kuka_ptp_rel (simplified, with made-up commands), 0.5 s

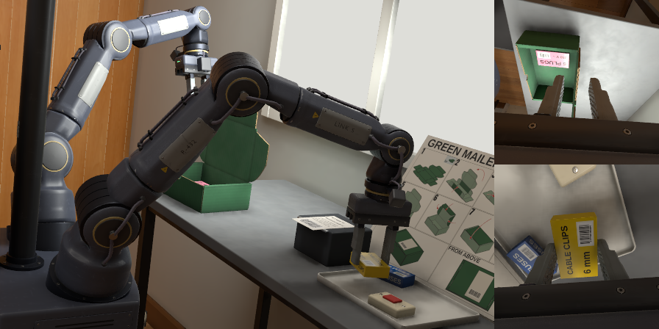R joints 10 29 -11 70 -14 75 -88, 514 -415 60, 0 0 -100, -95 32 0, 49. L joints 7 32 -13 40 7 108 -100, 523 356 219, 1 -35 -94, 99 10 -3, 31. Torso joints 350. Base. Camera -486 -1507 524, 52 82 -21, 85 -51 13

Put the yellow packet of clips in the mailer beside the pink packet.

R: PTP_REL {A1 -14.53, A2 -6.98, A3 -0.35, A4 5.72, A5 -1.78, A6 5.59, A7 28.43}
R: GRIP(46.5)
L: PTP_REL {A1 0.00, A2 0.06, A3 0.00, A4 -0.08, A5 0.00, A6 0.03, A7 0.02}
